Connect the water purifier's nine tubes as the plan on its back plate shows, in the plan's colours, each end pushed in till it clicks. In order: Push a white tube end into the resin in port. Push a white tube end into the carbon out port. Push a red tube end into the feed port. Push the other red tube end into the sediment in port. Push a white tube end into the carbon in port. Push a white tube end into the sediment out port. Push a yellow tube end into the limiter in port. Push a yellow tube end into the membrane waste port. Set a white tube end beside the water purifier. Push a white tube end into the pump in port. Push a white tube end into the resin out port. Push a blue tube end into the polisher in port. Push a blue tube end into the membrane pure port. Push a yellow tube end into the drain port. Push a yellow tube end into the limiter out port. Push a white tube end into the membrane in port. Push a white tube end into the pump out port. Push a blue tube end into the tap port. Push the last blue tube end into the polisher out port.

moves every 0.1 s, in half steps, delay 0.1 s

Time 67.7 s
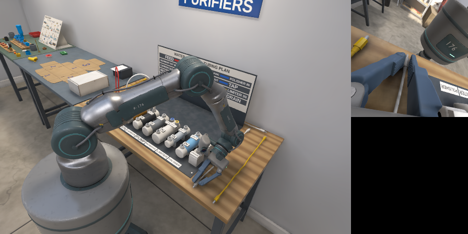C535 R525678390437552443426480564011e514567408

hold
hold
R496500502
R496496502
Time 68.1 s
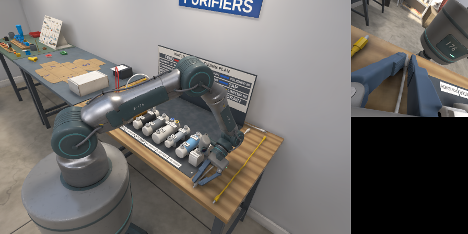C535 R526678390436552443426479564010e514567408

R496486502
R496472502
R494452505497502494500
R489434509495504486500
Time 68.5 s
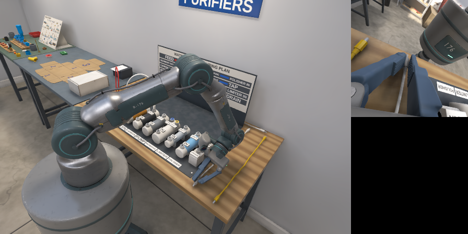C535 R525671391437553443426482564010e513562408

R475422518492506471500
R461420530488510455500
R451426541487512444500
R447438549491514437500
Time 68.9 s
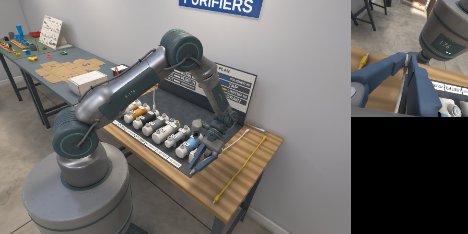C535 R519658396451565442428507569010e498540410

R447450560493514435500
R443460566501514433500
R440468575509512435500
R437474579515510437500
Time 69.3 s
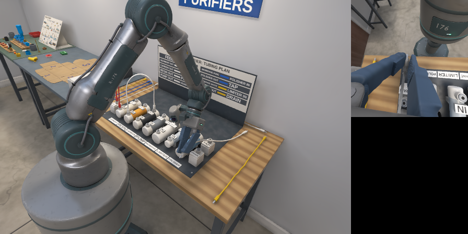C535 R507649410481581445446538575010e473520412

R437478577520508444500
R439480575523506453500
R439478580529500458500
R436478586533496461500
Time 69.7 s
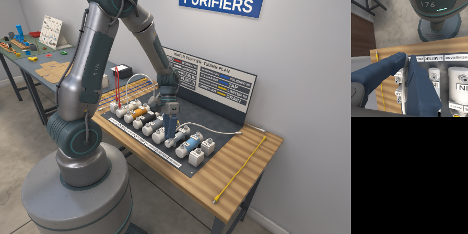C535 R494645426511590459463542583010e451510409

R428478592539494465500
R424480596541492469500
R421480599542492475500
R421484600540492481500
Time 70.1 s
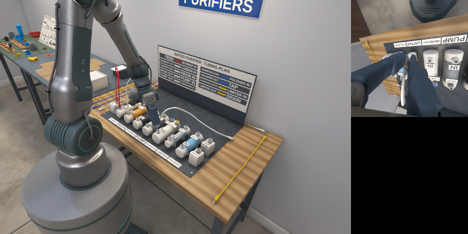C535 R476640449536593488467524591010e435505403

R423488604538494484500
R426494607535494486500
R429500608531496486500
R431508604529496488500
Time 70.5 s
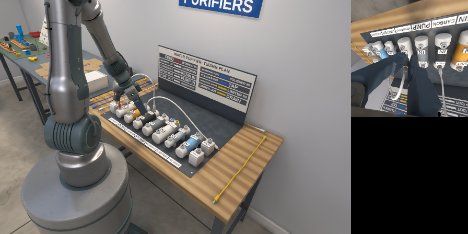C535 R463639467544589508466508594010e428505406

R439520587526498492500
R451530566521498495500
R471538538513498498500
R484540520
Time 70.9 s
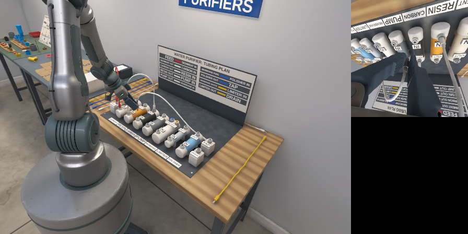C535 R452645482548585521465497594010e423509418

R495532507503498499500
R498522499
R501510498
R501502498502500501500
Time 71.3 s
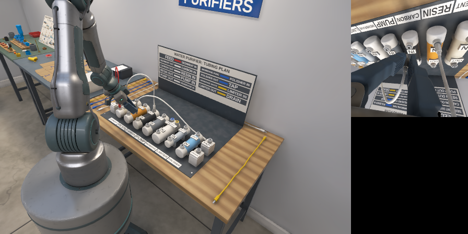C535 R451651483548585522464496593010e422512423

hold
hold
hold
hold
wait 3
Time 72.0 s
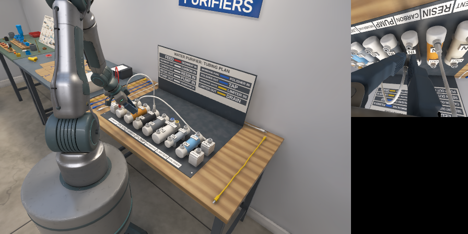C535 R451651483548585523464495593010e422512423

hold
hold
R502498494
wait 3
R499502497
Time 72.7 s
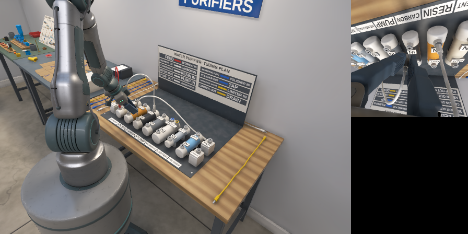C535 R452651482548585523464495593010e422512423

R499508497503500499500
R500514500504500500500
R502518501504500500500
R501518498
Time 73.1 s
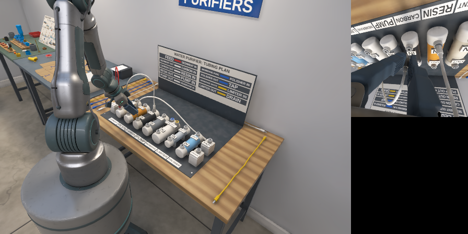C535 R452654483548584524464494593010e422514426

R499520497502500501500
R499520497
R499522497
R499522497
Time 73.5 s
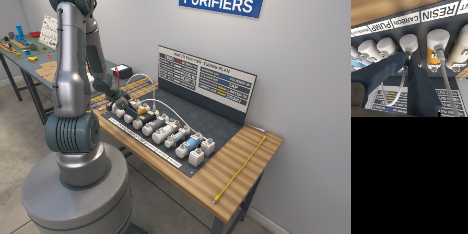C535 R452658483548584525464492593010e422516430

R500528494
R500530494
R500538494
R500536494
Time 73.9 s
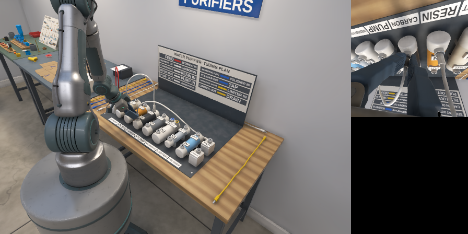C535 R452661483550583526464492593010e421518434

hold
R500516494
R500504494
R500496494
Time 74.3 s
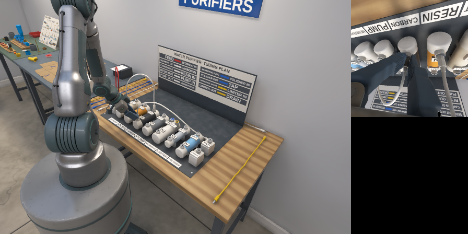C535 R452661483549583526464492593010e422518433

R500490494
hold
hold
R502490494501500498520
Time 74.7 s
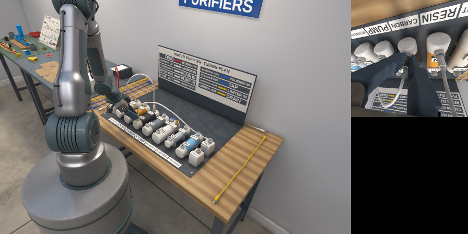C535 R452661483547584525464492593010e422517432

hold
hold
hold
R500494494
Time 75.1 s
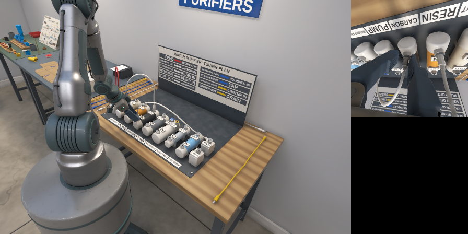C535 R452660483547584525464492593030e422517432

hold
R496492494
R489486496
R478476496
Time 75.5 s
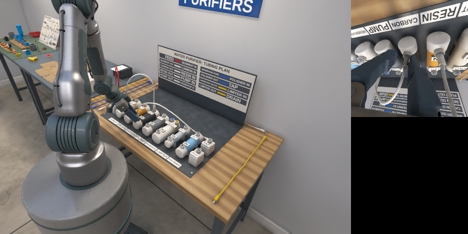C535 R451660483548584525464493593030e422517431

R469468492
R467462487496498499500
R479458470484490492500
R498456456470480488500
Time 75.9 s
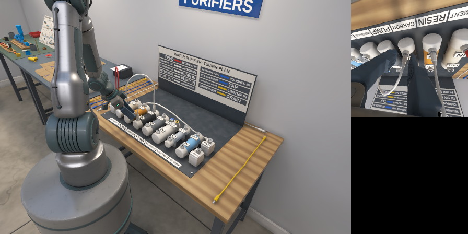C535 R445652480549584523462497592030e418512424

R529462447456470486500
R554470446447464486500
R572482452443462488500
R580486459441460493500
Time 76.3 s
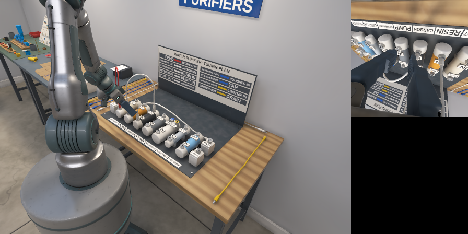C535 R452646471553584509444527579030e422509418

R585490463442460497500
R587490462443460500500
R591492468445462504500
R593492473447462509500
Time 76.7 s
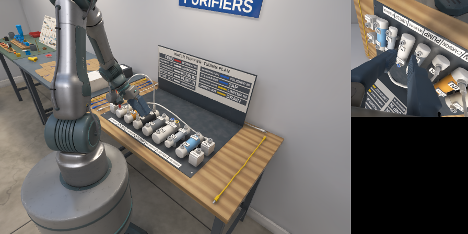C535 R472645463554584488425554539030e430511420

R596490478448460511500
R599490482452460513500
R603490487452460515500
R606494489455460518500
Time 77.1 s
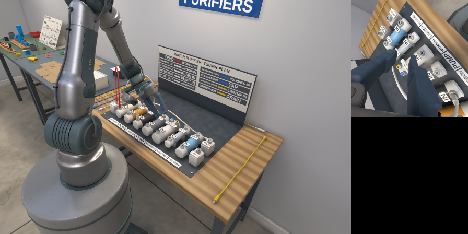C535 R490643460551582475415553502030e441514424

R607496491455460520500
R609502492458460523500
R610512492458458523500
R608522491460458527500
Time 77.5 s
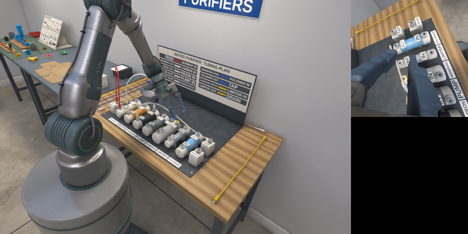C535 R515644458546580462414530459030e454520429

R604534491461456529500
R600548491462458530500
R586562488469464526500
R570570488477470522500
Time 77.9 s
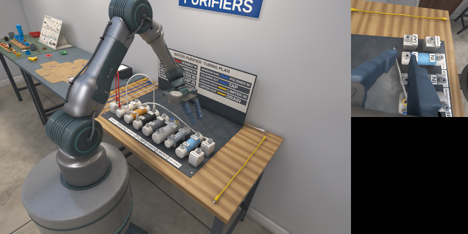C535 R533652457541579454424501434030e469533436

R550566489486480514500
R530560490494488507500
R515546492
R506532497500498500500
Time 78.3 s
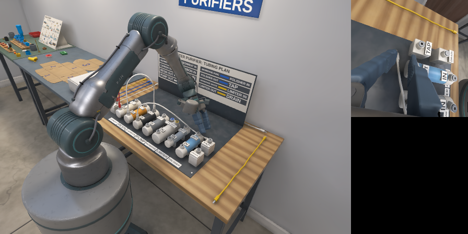C535 R542664455539578451433487426030e477541439

R504534497
R504536497
hold
hold
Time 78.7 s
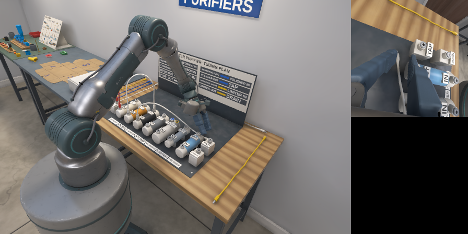C535 R542664455538578450434485426030e477543440

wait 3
R504538496
R508542497
R514554497506502497500
R520566498
R502496498498500500500
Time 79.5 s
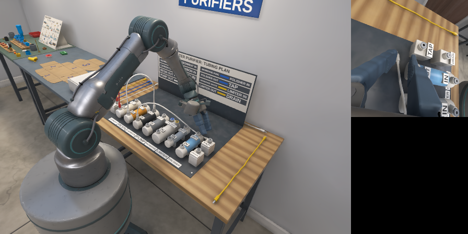C535 R543668456538578451433486427030e480547441

hold
R486454499
hold
hold
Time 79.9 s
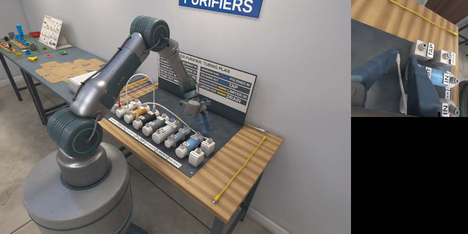C535 R543665455538577450434485427030e478543440

R502498498500500500470
R504494496500500500478
R514494495500496502500
R524494492498492504513
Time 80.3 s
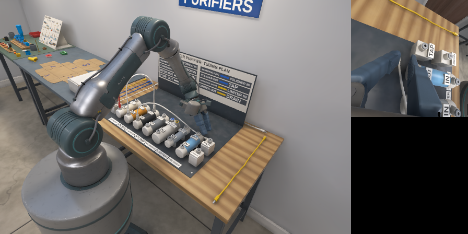C535 R544664455538577449434485427006e478543439

R531500490494488506500
R534508489494486508510
R526516491496486506500
R517518492498490504500
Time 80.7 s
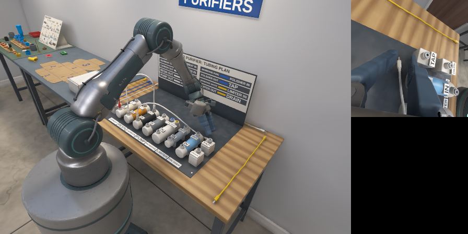C535 R551666454539578450442479421030e482545438

R507512493498496502500
R503506496
R500500498
hold
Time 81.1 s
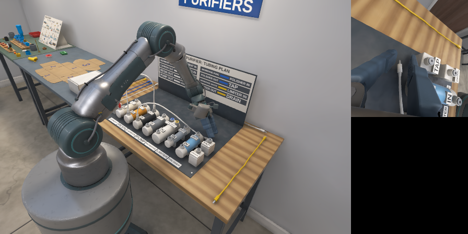C535 R552668453539577450444477421030e483547439

hold
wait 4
R498502498
R498506500
R498516502502502500500
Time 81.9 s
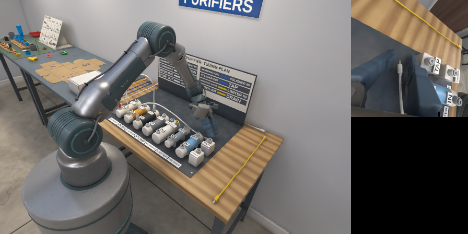C535 R552669453539577450444477421030e483547439

R498524502
R496528499
R496526499
R493520503502500500500
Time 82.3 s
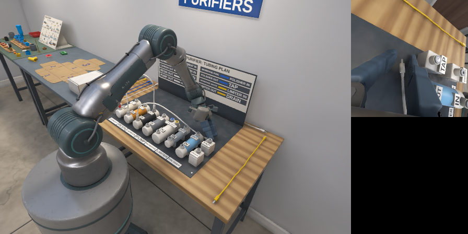C535 R551675454538578450443478421030e484551441

R493514507504496499497
R492508513507490497500
R492504517506482497494
R493502523509474495500
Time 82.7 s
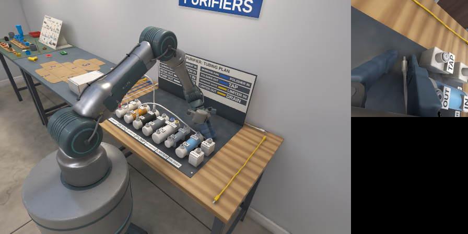C535 R550677456543579456448482417024e483551442

R497500524509468495500
R499502520508474497500
R500506512506482499500
R501508508
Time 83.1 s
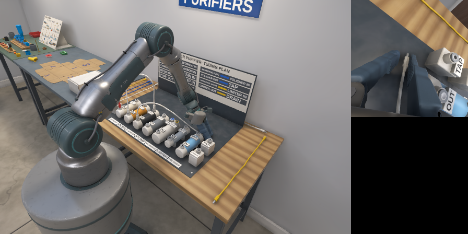C535 R550677460552579467462487409024e481547441

R501508506502498500476
hold
hold
hold
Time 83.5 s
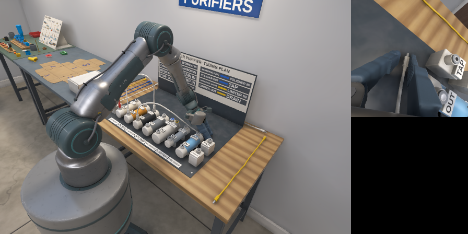C535 R550677460552579468463487408012e481547441

hold
hold
hold
hold
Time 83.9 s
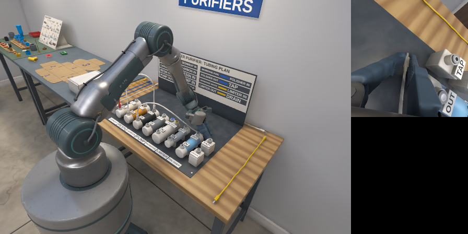C535 R550677460552579468463486408011e481548441

hold
R501504504
R501496506
R499480506
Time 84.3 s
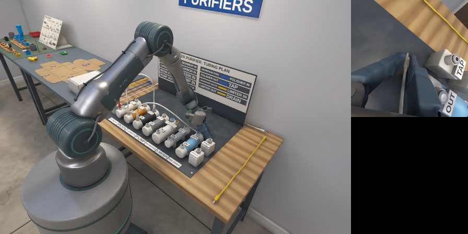C535 R550677461552579468464487408011e481547441

R493454505500498500500
R484430510495496503500
R463416529491492509500
R444410550485488515500
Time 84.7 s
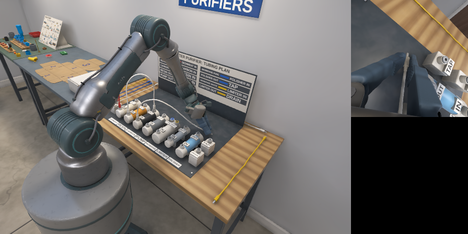C535 R545663466551580468469482407011e475540438

R421414564484482521500
R412424568484480526500
R407436569485478530500
R407446570486478533500
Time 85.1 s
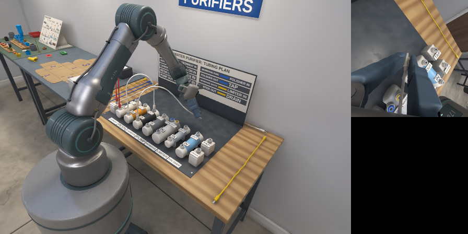C535 R530650478542584465484469406011e464533439

R406452572487476536500
R402454575487476539500
R396456576489472540500
R390458576493470543500
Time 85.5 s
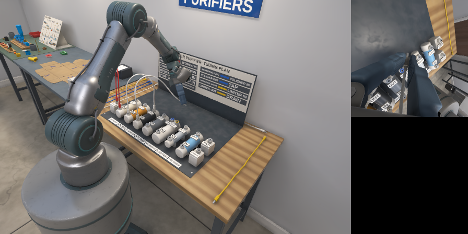C535 R510640494527589464511460409011e457533444

R387462575495470545500
R385468572496470546500
R382476569496470548500
R379482567497470549500
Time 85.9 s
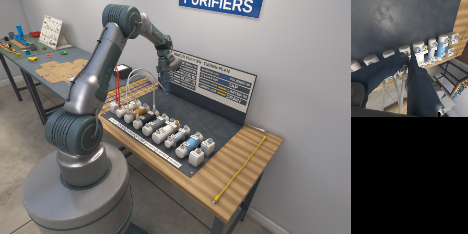C535 R486634509506593464543465416011e452537450

R378494564498472548500
R378508562499474550500
R382524556499476548500
R390538549498478545500
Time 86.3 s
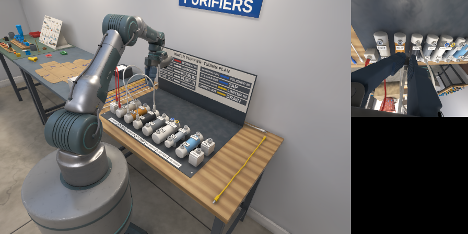C535 R462635523482591462567482428011e448548459

R409548535498482535500
R434554522499488528500
R461552510499494517500
R481548503499498508500
